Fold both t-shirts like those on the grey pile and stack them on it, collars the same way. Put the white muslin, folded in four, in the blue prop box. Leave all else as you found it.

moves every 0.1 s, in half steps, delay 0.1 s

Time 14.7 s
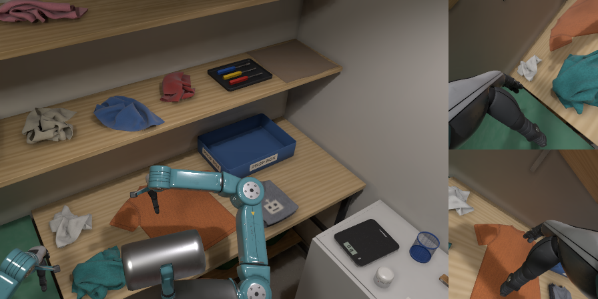C540 R448763494500600500472500596096t515488623i521606624m504606625e526734474 L368785433500600500528500404096t515512623i521394624m504394625e341784365

hold
E490497
E467491
E434482
E401473
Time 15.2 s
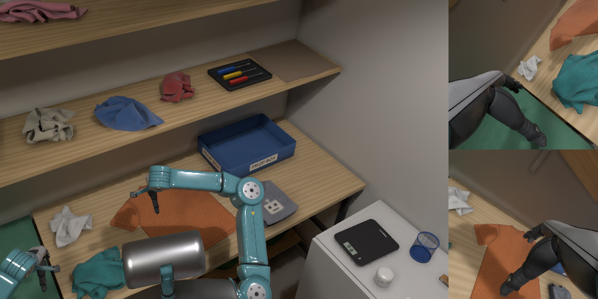C540 R448763494500600500472500596096t515488623i521606624m504606625e526734474 L368785433500600500528500404096t515512623i521394624m504394625e341784365

E379467
E371465
E380467
E403473
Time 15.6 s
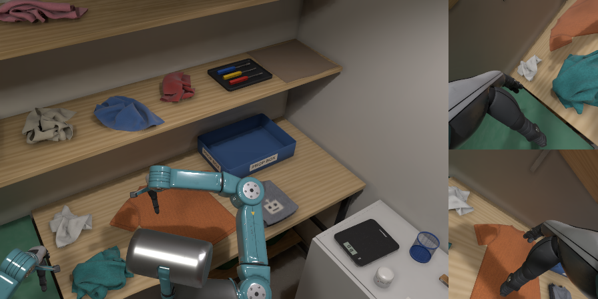C540 R448763494500600500472500596096t515488623i521606624m504606625e526734474 L368785433500600500528500404096t515512623i521394624m504394625e341784365

E438483
hold
hold
hold
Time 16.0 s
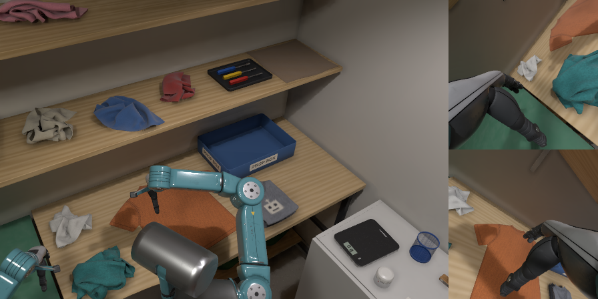C540 R448763494500600500472500596096t515488623i521606624m504606625e526734474 L368785433500600500528500404096t515512623i521394624m504394625e341784365

hold
hold
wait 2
B501496502
B503486507
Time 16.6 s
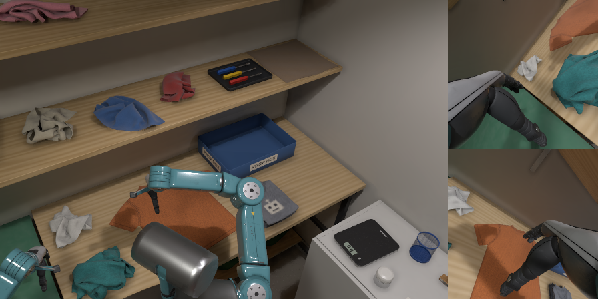C540 R448763494500600500472500596096t515488623i521606624m504606625e526734474 L368785433500600500528500404096t515512623i521394624m504394625e341784365

B506475514
B509464520
B512455524
B514448528
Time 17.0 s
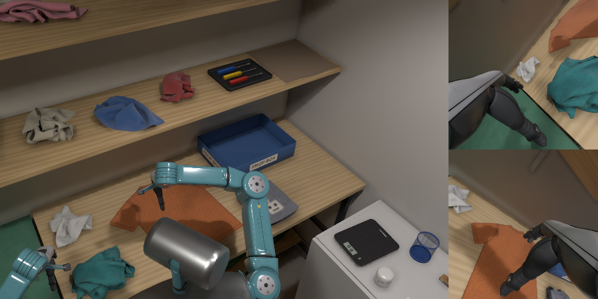C540 R453763498500600500467500595096t515488623i521606624m504606625e531733481 L376785433500600500533500405096t515512623i521394624m504394625e350784365

B515443532
B516439534
B516438534
B516439533
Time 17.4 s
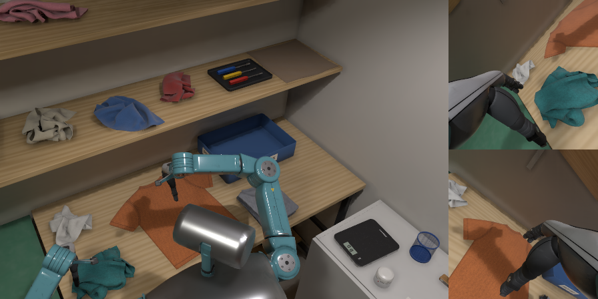C540 R462763509500600500458500591096t515488623i521606624m504606625e541733498 L392785437500600500542500409096t515512623i521394624m504394625e372784366

B515442532
B514447530
B512454526
B510462521
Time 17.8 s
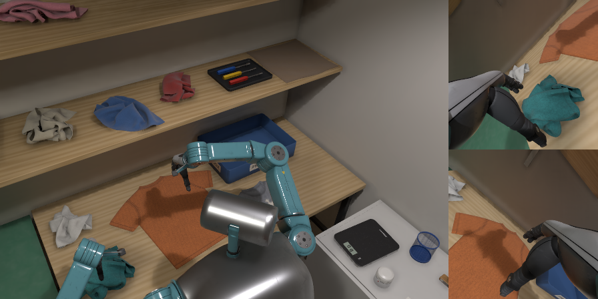C540 R471763521500600500450500586096t515488623i521606624m504606625e550733518 L407785442500600500550500414096t515512623i521394624m504394625e395784369

B507472515
B504482510
hold
hold
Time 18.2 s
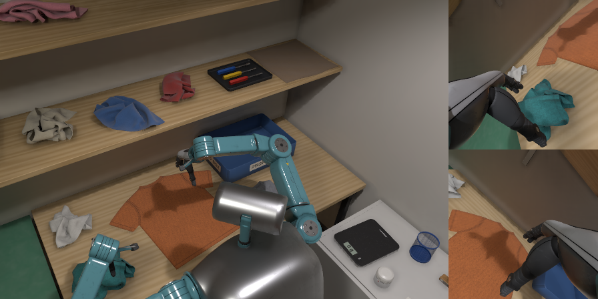C540 R474763526500600500446500584096t515488623i521606624m504606625e554734529 L414785445500600500554500416096t515512623i521394624m504394625e407784372

hold
hold
hold
hold
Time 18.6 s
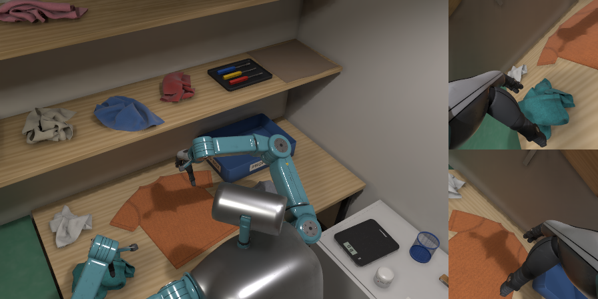C540 R473763526500600500446500584096t515488623i521606624m504606625e554734528 L414785444500600500554500416096t515512623i521394624m504394625e407784372

hold
E508500
E531502
E563504
E595506
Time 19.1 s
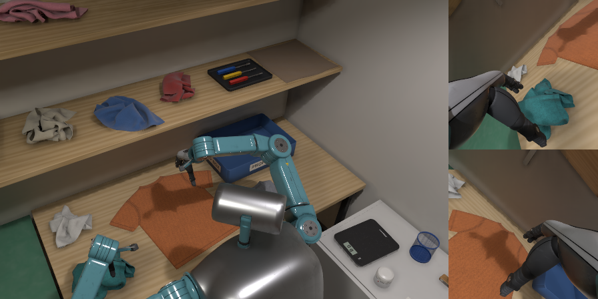C540 R473763526500600500446500584096t515488623i521606624m504606625e554734528 L414785444500600500554500416096t515512623i521394624m504394625e407784372

E618507
E626507
E619506
E596505
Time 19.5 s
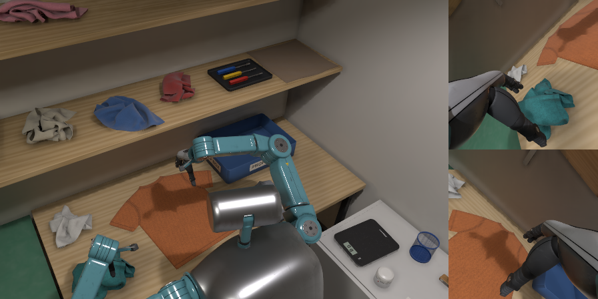C540 R473763526500600500446500584096t515488623i521606624m504606625e554734529 L414785444500600500554500416096t515512623i521394624m504394625e407784372

E562503
hold
hold
hold
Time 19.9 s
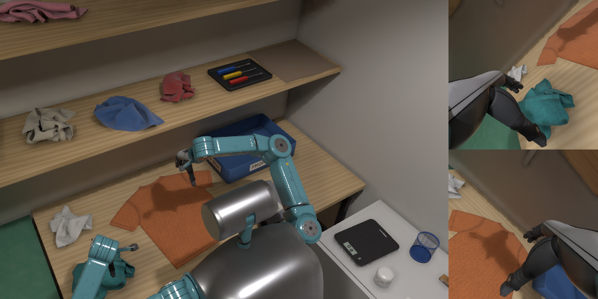C540 R473763526500600500446500584096t515488623i521606624m504606625e554734529 L414785444500600500554500416096t515512623i521394624m504394625e407784372

hold
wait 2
R503506492500492500500t500501501i500499501m500498500 L497500512500504500500t500499500i500501500m500502500e501478491
R504510483500486500500t500507501i500493501m500493500 L493500526500508500500t500493501i500507501m500507500e502452478
R505512482500482500500t500511501i500488501m500488500 L490500534500510500500t500489501i500512501m500512500e503438476
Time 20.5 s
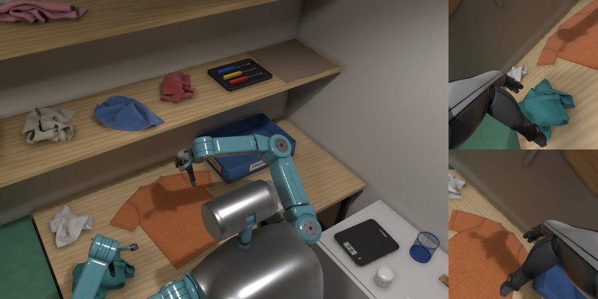C540 R474764525500600500444500583096t515488623i521605624m504606625e554734529 L413785445500600500553500415096t515512623i521395624m504394625e407782371

R504514479500480500500t500515501i500486500m500488500 L491502537500512500500t500485501i500514501m500512500
R502516478500478500500t500513500i500488500m500488500 L491502540500512500500t500487500i500512500m500512500
R503518476500476500500t500512500i500488500m500488500 L490502541503512499500t500488500i500511500m500512500
R504518474500476500500t500513500i500488500m500488500 L489502543503512499500t500487500i500511500m500512500
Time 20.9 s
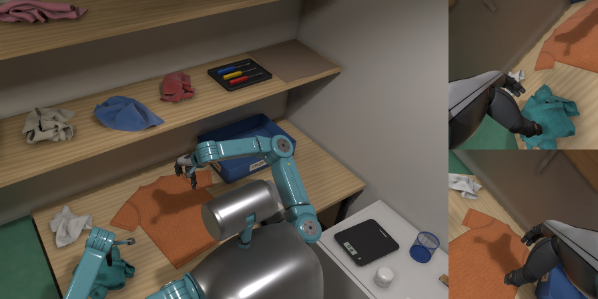C540 R474767520500600500433500574071t515504625i521589625m504591625e557736531 L411786453500600499546499411071t515496625i521411626m504409625e409764365

R503520473500474500500t500513500i500488500m500488500 L490504546503514499500t500487500i500511500m500512500
R503522473498474499500t500510500i500495500m500489500 L489504547502514501500t500490500i500510500m500511500
R504522472498472499500t500502500i500495500m500495500 L490504548502516501500t500493499i500505499m500503499
R503522469500472500500t500502500m500496500 L490504548501516498500t500502500i500502500m500501500
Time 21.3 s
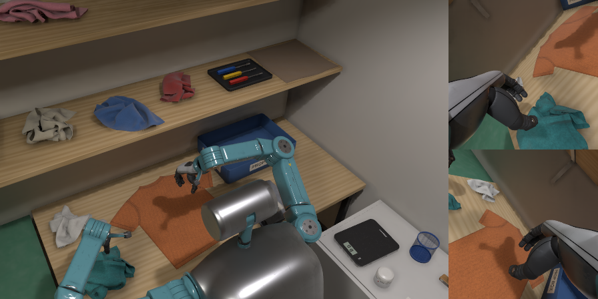C540 R475771515500600500420500560042t515519624i521575625m504576625e558740533 L409787462500600499537499407042t515481624i521425626m504424625e412745367

R502522468499472502500m500499500 L492506547501516498500t500502500i500501500
R500524467500470500500t501510498i500493499m500496499 L492508547502516501500t501489498i500509498m500505499
R500526467500470500500t500502500i500498500m500499500 L490508548502516501500t500498500i500501500m500502500
R500526467498468499500t500499500i500501500 L490508548503516499500t500495500i500503500m500502500
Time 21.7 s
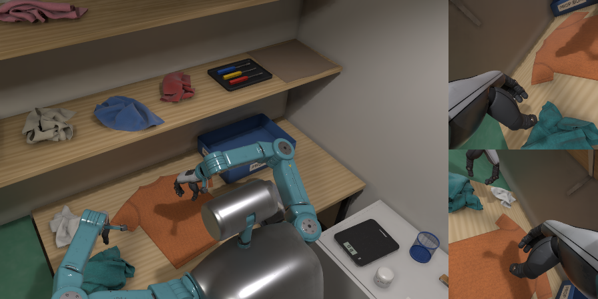C540 R476776508500600501409500542034t515522624i521571625m504572625e559744535 L407788472500600499526499403035t516478624i521430625m504426625e412737377

R500526467498468499500 L493508548503516499500t499504501i500496501
R501528465500468500500e501516506 L494510546500518500500
R499528464499468502500e500516504 L494510546500518500500
R498528463499470502500e492524505 L496510547502516501500
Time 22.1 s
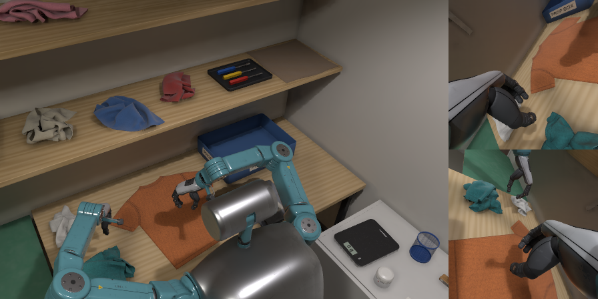C540 R476781500500600501402500519035t515522624i521572625m504572625e559748536 L406790483500600499513499401034t515477624i521429625m504428625e410734387

R497526460498470499500e485524502 L498510548502516501500
R494524458498468499500 L500512548501518498500
R492524457500468500500 L502514546501518498500
R492526457500468500500 L503516547502516501500
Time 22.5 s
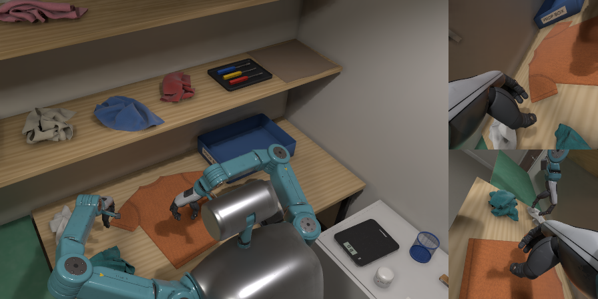C540 R475787492500600500400500496035t515522624i521572625m504572625e556753537 L405792493500600500500500400035t515478624i521428625m504428625e409734398

R492526457500470500500 L504518545502516501500
R490528460500470500500 L506520542500516500500
R489528462500470500500 L505520541500516500500
R492530464500472500500 L504520538500516500500
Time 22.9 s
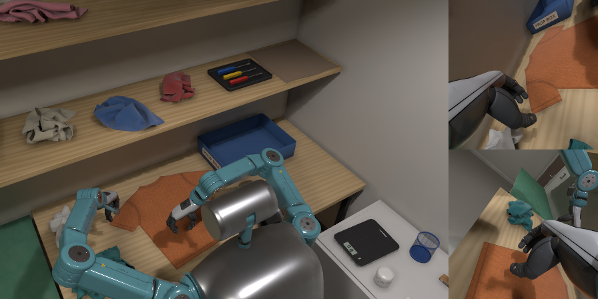C540 R473793483500600501404500473035t515522624i521572625m504572625e551758536 L406796503500600500488500401035t515478624i521428625m504428625e408737409

R493530467497474501500 L504522535502514501500
R494532472498474499500 L501524532502514501500
R493534477500474500500 L502526527501514498500
R496534481500476500500 L499528523500512500500
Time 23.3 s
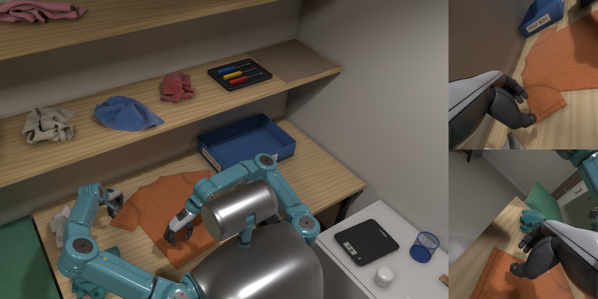C540 R471799476500600500411500454035t515522624i521572625m504572625e546763535 L407800511500600500477500403035t515478624i521428625m504428625e407741418

R498536485500480500500 L499530521500510500500
R499540487500488500500 L498536518
R499546490e498520499 L496544514500504500500
R500548493 L495548511
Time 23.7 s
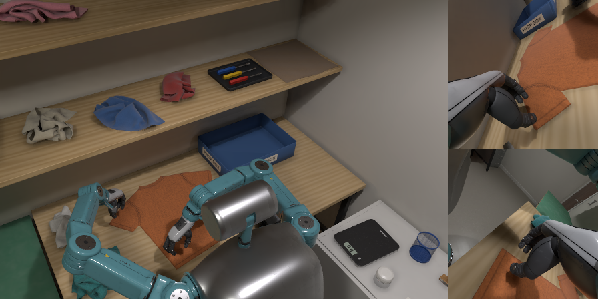C540 R471807472500600500419500442035t515522624i521572625m504572625e543769534 L406807515500600499470500405035t515478624i521428625m504428625e407747424

R499544494 L497546508502500501500
R500528496 L500528504
L501510503
hold
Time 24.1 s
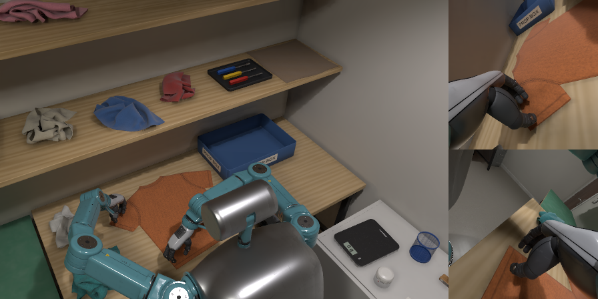C540 R470816471500600500419500442035t515522624i521572625m504572625e543774534 L406816517500600500469500405035t515478624i521428625m504428625e406751426

R499500502
R499502502
R500510500 L500508500
R500516500 L500516500
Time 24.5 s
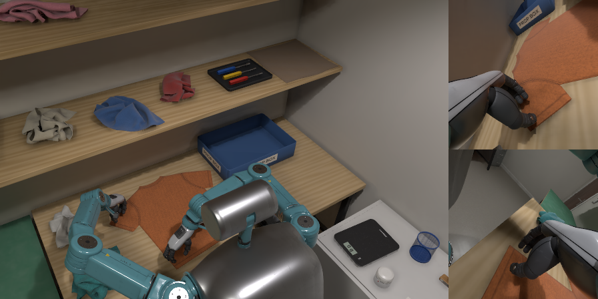C540 R470816471500600500419500442035t515522624i521572625m504572625e543774534 L406816517500600500469500405035t515478624i521428625m504428625e407751426

R500518500 L500520500
R500516500 L500516500
R500514500 L501514498
R500512500 L500512500
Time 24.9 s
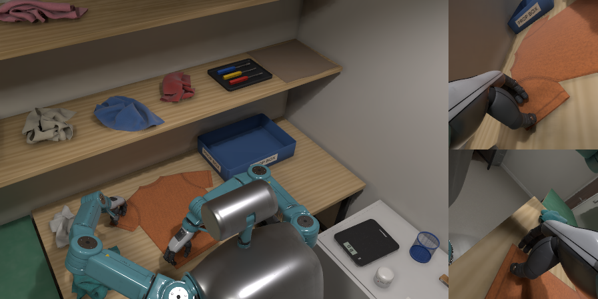C540 R470820471500600500419500442035t515522624i521572625m504572625e543776533 L406820517500600500469500405035t515478624i521428625m504428625e406753427

R500510500 L500510500
R500508500 L500508500
R500506500 L500506500
R500506500 L500506500
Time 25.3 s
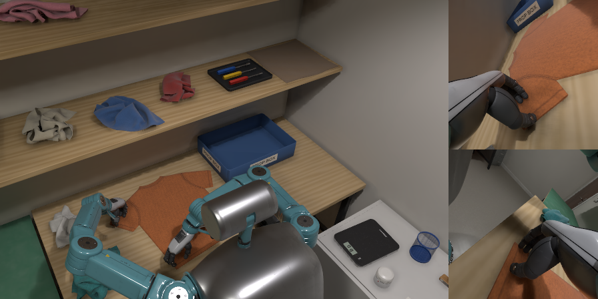C540 R470822471500600500419500442035t515522624i521572625m504572625e543777533 L406822517500600500469500405035t515478624i521428625m504428625e406754427

L500508500
R500506500m500501500
Lm500499501
hold
Ri500501500
Rt500500501
hold
Rm500501501
hold
Li500499500m500498500
L498504499t501499500
Rm500501500 L499488497498500499500
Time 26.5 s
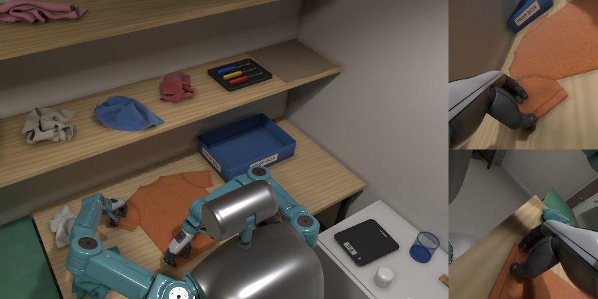C540 R470822471500600500419500442035t515522625i521572625m504572625e543777533 L406822517500600500469500405035t515479624i521428625m504428625e406754427

L500466496
L502448494
L499444490m500501500
Rt500500499 L498448485498494499500t499501500
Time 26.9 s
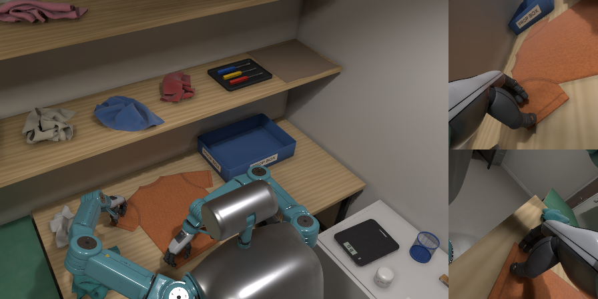C540 R470822471500600500419500442035t515522625i521572625m504572625e543777533 L406815516500600500469500405036t516478624i521428625m504427625e406751426

L499448476498488499500
L496448465500486500500
L495448452500484500500
L495450440500484500500
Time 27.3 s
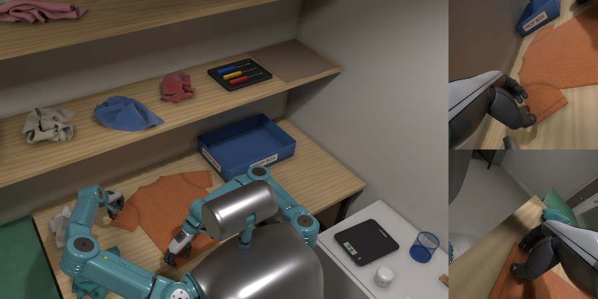C540 R470822471500600500419500442036t515521624i521572625m504572625e543777533 L406804511500600500476500403036t515479624i521428625m504428625e406744419

Rt500502500i500499500m500499500 L494452432500484500500
Rt500506500i500496500m500498500 L493456425498484499500
Rt501509499i500494499m500497499 L493458422498482499500
L493462425498482499500
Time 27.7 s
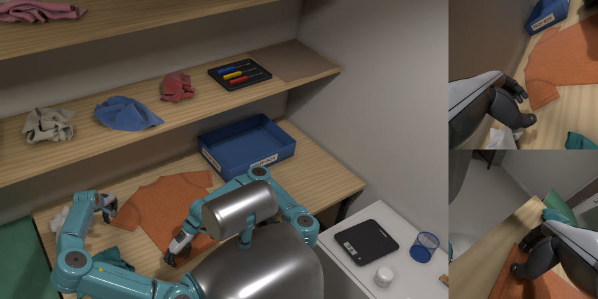C540 R470822471500600500419500442034t515522624i521571625m504571625e543777533 L405794497500600500488500401036t515479624i521428625m504428625e407738402

Rt501504500m500498500 L494468427498482499500
Rt500501500i500500501 L494472427498484499500
Rt500499501i500501501 L493474429498484499500
L493476429498482499500
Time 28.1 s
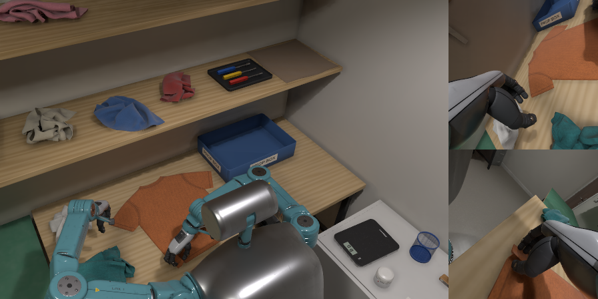C540 R470822471500600500419500442025t515528623i521567625m504569625e543777533 L404786481501600500501500400036t515479624i521428625m504428625e408740385

Rm500499500 L493478429497482501500
L494482432497484501500
L494484435498486499500
Rt500499500 L493486436498486499500
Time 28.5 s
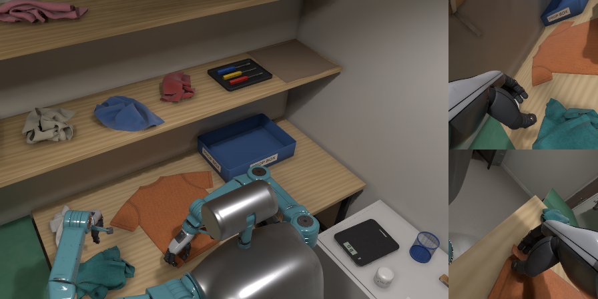C540 R470822471500600500419500442025t515528624i521567625m504568625e543777533 L402781466501600500514500401036t515479624i521428625m504428625e409749371

L494488439497488501500
L495492445497488501500
L495496452498490499500
L496498469498494499500
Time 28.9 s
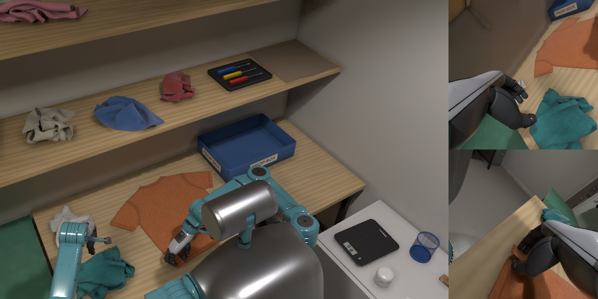C540 R470822471500600500419500442025t515528624i521567625m504568625e543777533 L401779453501600500524500403036t515479624i521428625m504428625e409764366

hold
hold
hold
hold
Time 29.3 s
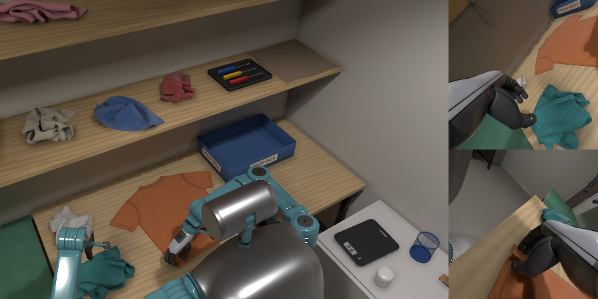C540 R470822471500600500419500442025t515528624i521567625m504568625e543777533 L401778449501600500526500404036t515479624i521428625m504428625e409769365

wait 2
L497502501
L494504501501500498500
L491508504503498495500
L488512507504498493500e497526508
